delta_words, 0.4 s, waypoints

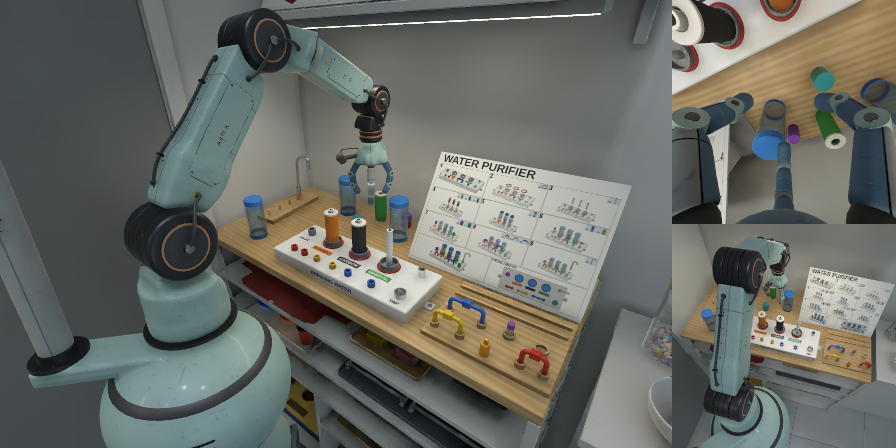R 76 428 962, 0 100 0, 8 0 100, 73, tips 0 -45 147, 38 22 147, -38 22 147. Base. Camera 591, -3 48 88, 100 5 0

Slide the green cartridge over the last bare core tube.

R right 40 down 30 away 129 cw 17 open 1t500500500i500500500m500500500 B500500500
